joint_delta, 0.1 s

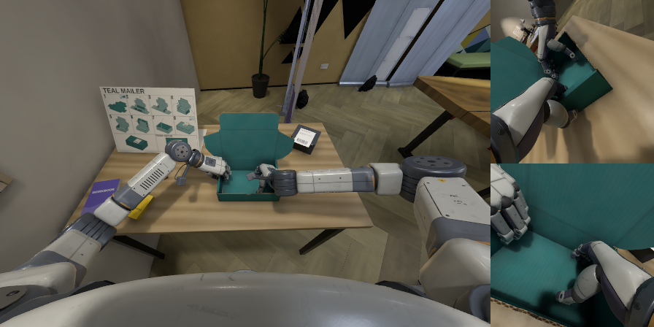R joints 67 38 -104 113 17 -60 106, 495 -56 798, 5 26 -96, 100 -1 4, 80, tips 18 -2 124, 21 93 126, 4 94 124, -11 94 121, -28 96 106. L joints 31 34 -40 96 75 -70 -57, 501 109 809, 12 -6 -99, 0 100 -6, 4, tips 13 -42 122, 21 -61 124, 4 -61 123, -13 -62 121, -28 -64 110. Torso joints 696. Base. Head 0 52. Camera 121 1 1400, 62 0 -79, 0 -100 0

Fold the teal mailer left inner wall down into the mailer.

R487501495479499528502498t497502500i500500500m500500500r499502501l500501500 L497494501495506504497496t507479491i500509497m500506498r500502499l500500500 T499 B500500500
